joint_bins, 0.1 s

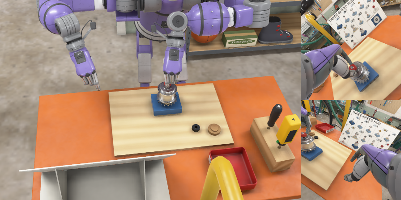R joints 142 87 -91 113 99 -67 22, 474 -322 157, -4 26 -97, 99 17 0, 34, tips 15 13 125, 15 81 126, 6 44 74, -10 40 66. L joints 144 18 -93 109 74 -82 84, 494 -60 153, 0 0 -100, -98 17 0, 11, tips 16 -28 124, 16 -63 125, 7 -45 64, -10 -42 58. Torso joints 330. Camera 1424 -242 1119, -66 8 -75, 10 99 2

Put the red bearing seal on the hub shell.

128 128 128 128 128 128 128 91 128 128 128 128 128 128 128 128 128 128 128 128 127 128 127 128 127 128 128 0 128 128 128 128 128 128 128 128 128 128 128 128 128
